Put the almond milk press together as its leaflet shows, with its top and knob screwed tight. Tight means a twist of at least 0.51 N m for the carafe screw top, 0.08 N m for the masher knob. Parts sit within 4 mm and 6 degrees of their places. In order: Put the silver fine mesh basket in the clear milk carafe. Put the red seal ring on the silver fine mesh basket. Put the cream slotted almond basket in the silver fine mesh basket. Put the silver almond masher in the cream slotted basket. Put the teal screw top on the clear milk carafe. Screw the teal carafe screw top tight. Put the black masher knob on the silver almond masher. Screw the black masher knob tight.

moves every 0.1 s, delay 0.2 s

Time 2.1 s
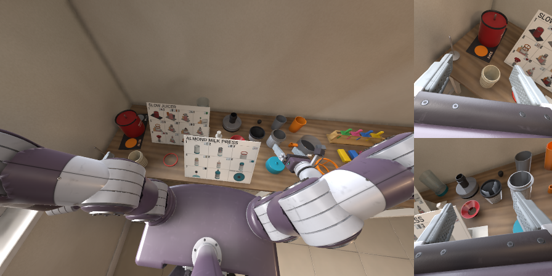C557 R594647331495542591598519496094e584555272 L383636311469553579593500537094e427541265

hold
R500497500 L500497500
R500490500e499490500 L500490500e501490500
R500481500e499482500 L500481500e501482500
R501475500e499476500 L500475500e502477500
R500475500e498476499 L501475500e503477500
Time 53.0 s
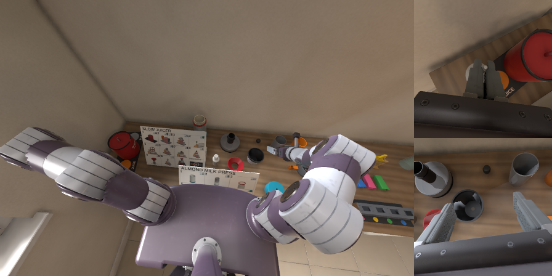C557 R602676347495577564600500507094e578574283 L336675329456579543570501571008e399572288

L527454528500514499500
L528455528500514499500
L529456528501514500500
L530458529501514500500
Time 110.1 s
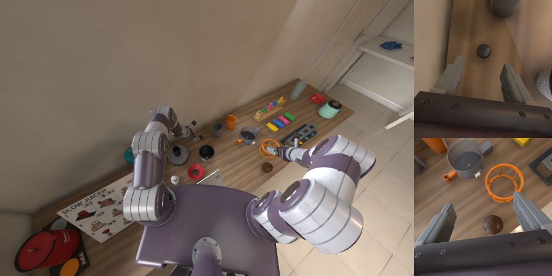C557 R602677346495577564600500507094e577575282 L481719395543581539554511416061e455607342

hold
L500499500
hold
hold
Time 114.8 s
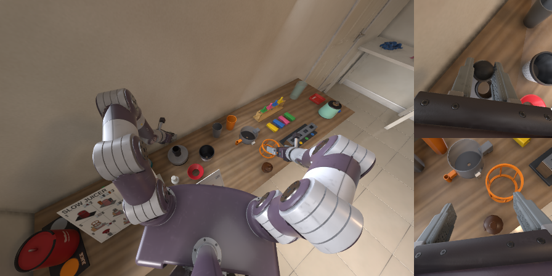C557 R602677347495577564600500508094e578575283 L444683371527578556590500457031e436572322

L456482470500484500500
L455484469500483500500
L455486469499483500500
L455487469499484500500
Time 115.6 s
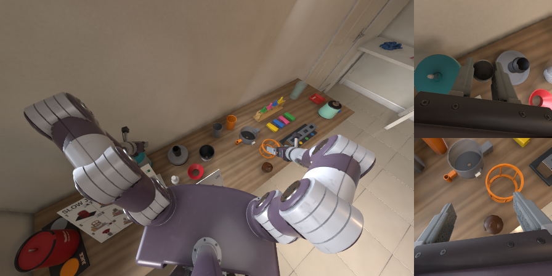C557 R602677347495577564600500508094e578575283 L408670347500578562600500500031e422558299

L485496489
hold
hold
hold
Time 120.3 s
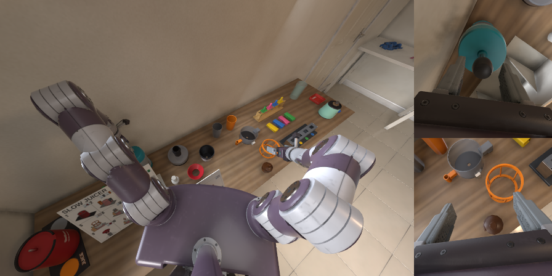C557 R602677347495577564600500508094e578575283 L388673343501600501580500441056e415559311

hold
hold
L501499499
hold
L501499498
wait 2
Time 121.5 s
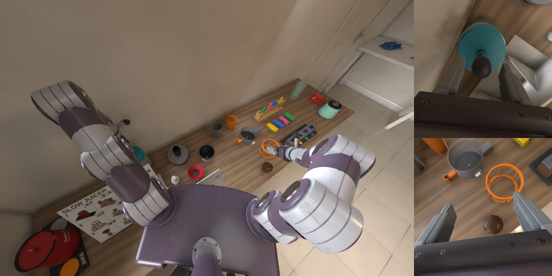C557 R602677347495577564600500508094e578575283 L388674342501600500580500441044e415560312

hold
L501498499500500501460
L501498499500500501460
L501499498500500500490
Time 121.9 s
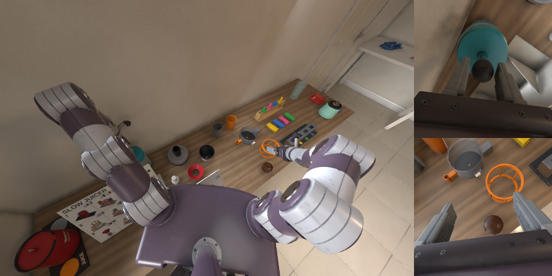C557 R602677347495577564600500508094e578575283 L388676342501600500580500441042e414561312

L501499498500500500490
L501499498500500500490
hold
hold
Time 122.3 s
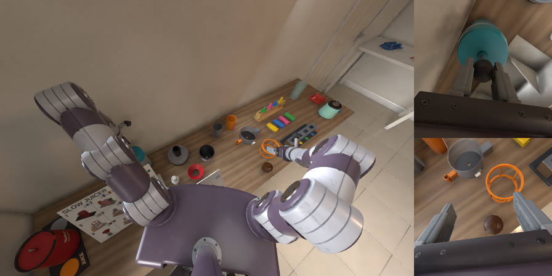C557 R602677347495577564600500508094e578575283 L388676342500600500580500441031e414561312

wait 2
L500500499
L500502499500503499500
L501502499500516500500
L501502499500531500500
L501502499500544500500
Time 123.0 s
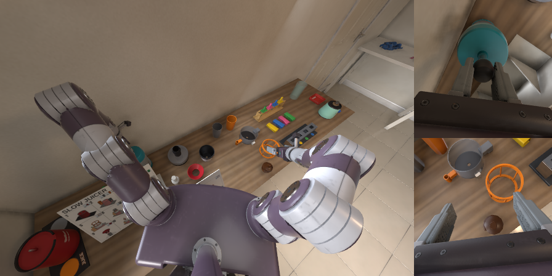C557 R602677347495577564600500508094e578575283 L388676342500600500578500437031e414561313

L501502499500552500500
L501502499501555500500
L501502499501556500500
L501502499500556500500
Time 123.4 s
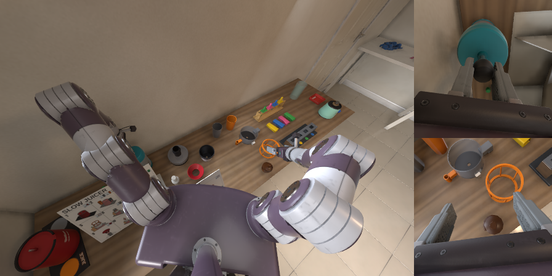C557 R602677347495577564600500508094e578575283 L388676342500600500524500403031e414561313

L501502499500556500500
L501502499501556499500
L501502499501556499500
L501502499501556500500
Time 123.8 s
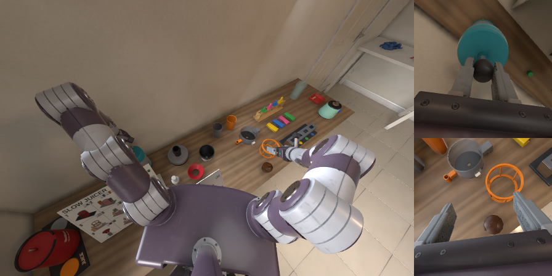C557 R602677347495577564600500508094e578575283 L388676342500600500446500416031e414561313

L501502499500556500500
L501502499500556499500
L501502498500556499500
L501502498500556499500
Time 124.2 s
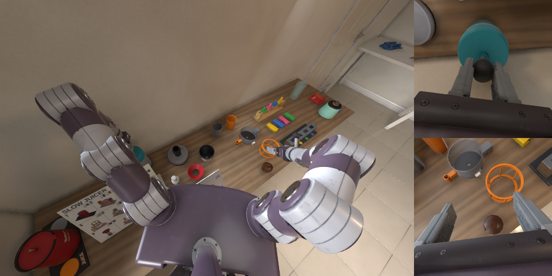C557 R602677347495577564600500508094e578575283 L388676343500600500402500480031e414561313

L501502498500556500500
L501502498500556500500
L501502498500556500500
L501502498500556500500
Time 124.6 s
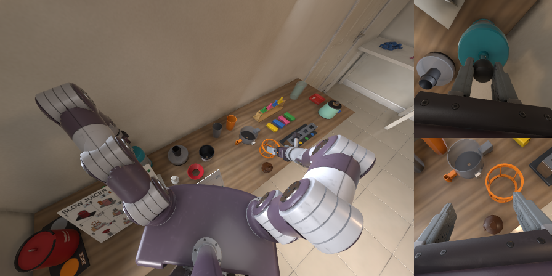C557 R602677347495577564600500508094e578575283 L388676343500600500418500557031e414561312

L501502498500555500500
L501502498500549500500
L501502498500540500500
L500502498500524500500
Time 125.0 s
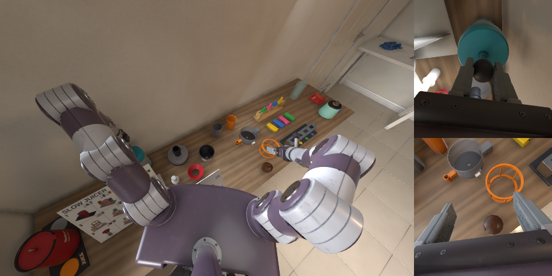C557 R602677347495577564600500508094e578575283 L388676343500600500483500599031e414561312

hold
L501502498500502499500
hold
hold
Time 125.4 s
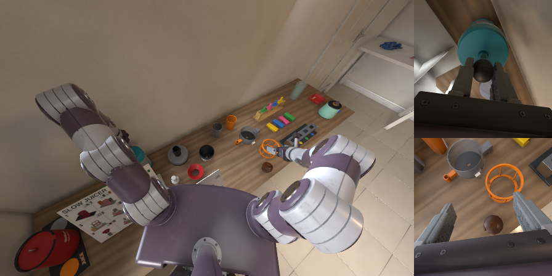C557 R602677347495577564600500508094e578575283 L388676342500600500512500599031e414561312

L501501498500500500515
L501501498500498500511
L500501499500485500500
L500499499500469500500
L500498499500456500500
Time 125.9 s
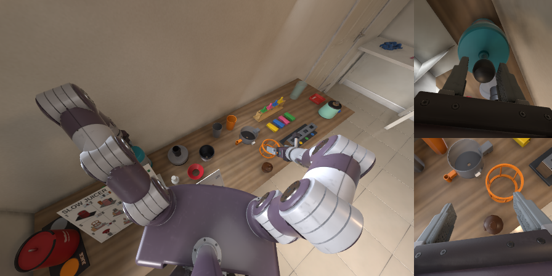C557 R602677347495577564600500508094e578575283 L388676342500600500508500600042e414562312

L500498499500448499500
L500499499500445499500
L501500499500445500500
L501499499499445500500
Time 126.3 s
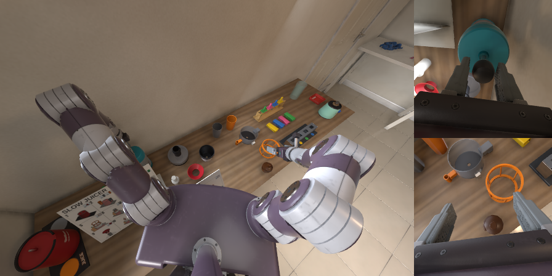C557 R602677347495577564600500508094e578575283 L388676342501600500446500584042e414562312

L500499499499445500500
L500499499500445500500
L501499498500445500500
L501499498500445499500
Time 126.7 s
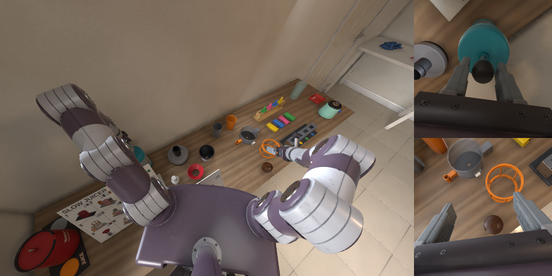C557 R602677347495577564600500508094e578575283 L388676342500600500402500519042e414562312

L500499499500445499500
L500499499500445500500
L500499499500444500500
L501499499500445500500
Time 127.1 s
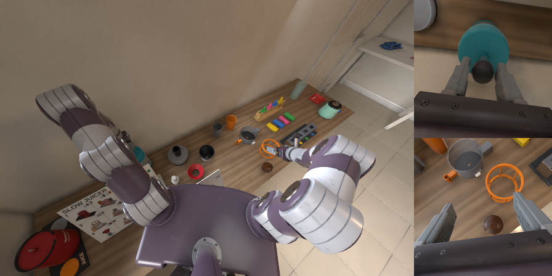C557 R602677347495577564600500508094e578575283 L388676342501600500418501443042e414562312

L500499499500445500500
L500499499500445500500
L500499499500445500500
L501499499500445500500
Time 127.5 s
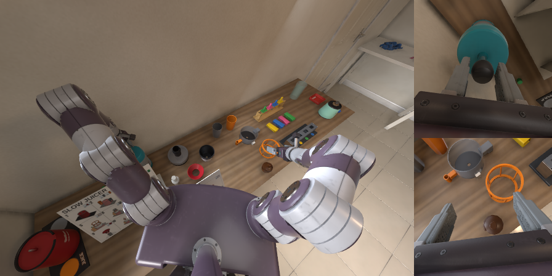C557 R602677347495577564600500508094e578575283 L388676342500600500485500401042e414562312

L501499499500446500500
L500499499500451500500
L500499498500460500460
L500499498500476500460
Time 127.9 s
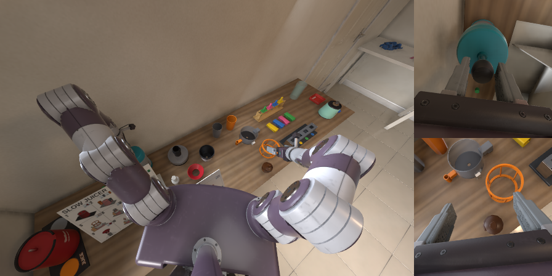C557 R602677347495577564600500508094e578575283 L388676342500600500559500420042e415562312

L501499499501491500463
hold
L501499499500501500500
hold
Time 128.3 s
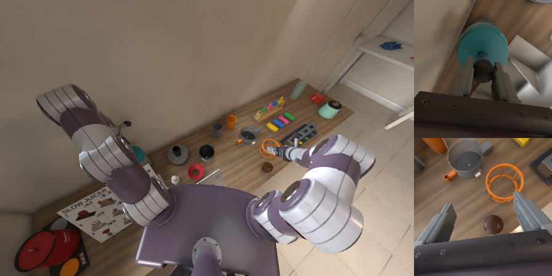C557 R602677347495577564600500508094e578575283 L388676342500600500580500441032e415562312

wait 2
L501501499
L501502499500503500500
L501503498500516500500
L501503498500531500500
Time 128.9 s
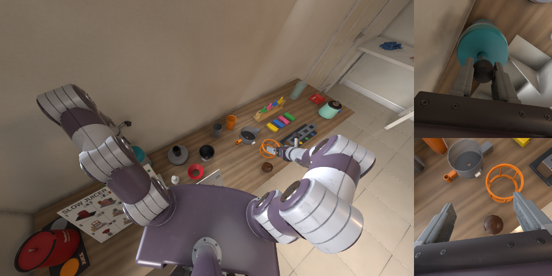C557 R602677347495577564600500508094e578575283 L388676342500600500580500440032e415562312

L501503499500544500500
L501503499500551500500
L501503499501555500500
L501503498501556500500
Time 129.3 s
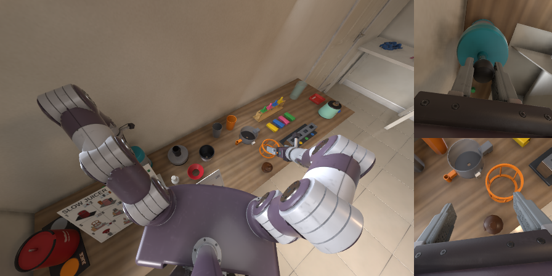C557 R602677347495577564600500508094e578575283 L388676343500600500551500414032e414562312

L501503499501556500500
L501503499500556500500
L501503499500556500500
L501503498501556499500
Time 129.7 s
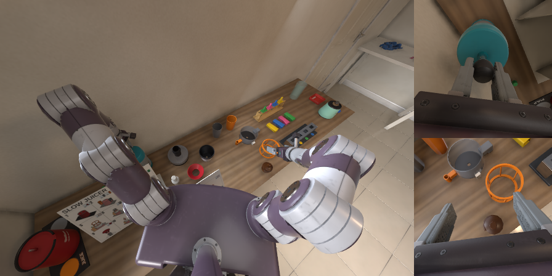C557 R602677347495577564600500508094e578575283 L388676342500600500474500403032e414562312

L501503498501556499500
L501503499500556499500
L501503499500556500500
L501503498500556500500
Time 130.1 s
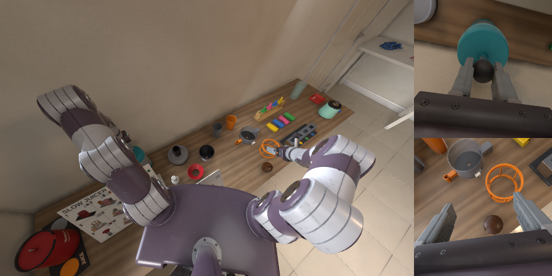C557 R602677347495577564600500508094e578575283 L388676342500600500412500452032e414562312

L501503498500555499500
L501503498500556499500
L501503498500556499500
L501503498500556500500
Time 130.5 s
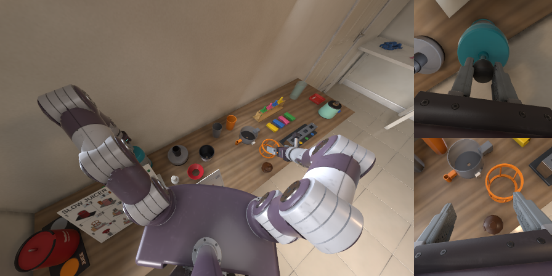C557 R602677347495577564600500508094e578575283 L388677343500600500405500530032e414562312

L501503498500556500500
L501503498500555500500
L500503498500549500500
L500503498500540500500
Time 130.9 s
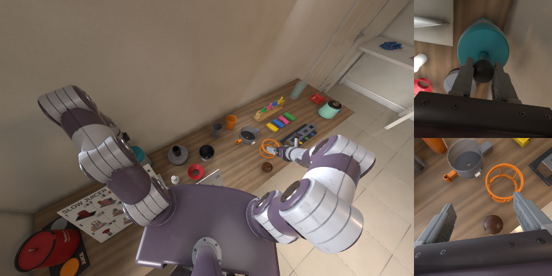C557 R602677347495577564600500508094e578575283 L388677343500600500456500590032e414563312

L500503498500524499500
hold
L500503498500502500500
hold
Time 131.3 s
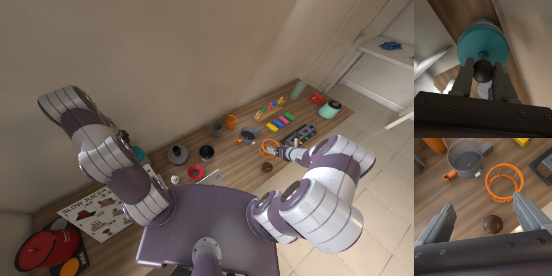C557 R602677347495577564600500508094e577575283 L388677343500600500510500599032e414563312

hold
L500502498499500500514
L500501498499498500511
L500501498500485500500
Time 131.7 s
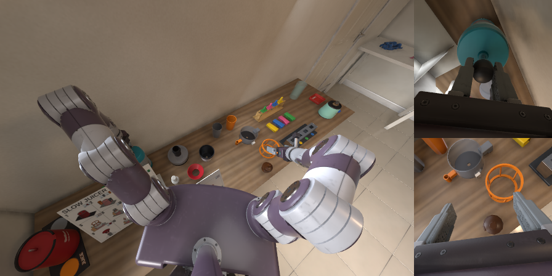C557 R602677347495577564600500508094e577575283 L388677343500600500512500599032e414563312

L500499499500469500500
L501499499500456500500
L501499499500449500500
L500499499500446500500
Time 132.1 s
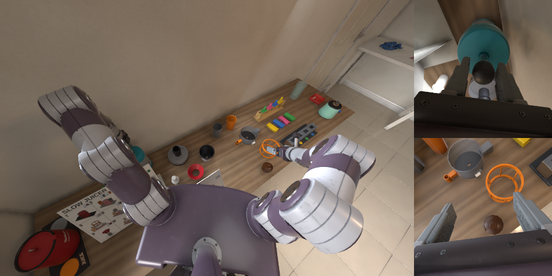C557 R602677347495577564600500508094e578575283 L388677342501600500481500598043e415563312

L500499499500445499500
L500499499500444499500
L500499499500445500500
L500499499500445500500
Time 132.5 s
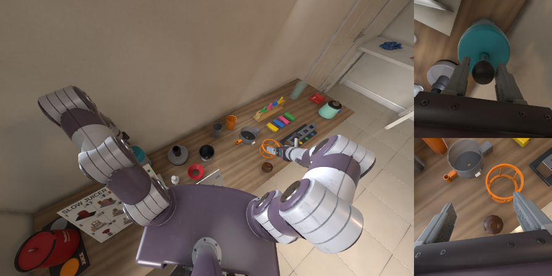C557 R602677347495577564600500508094e578575283 L388677342501600500417501556043e415563312

L501499499500445500500
L501499499500445500500
L501499498500445499500
L500499499500445499500
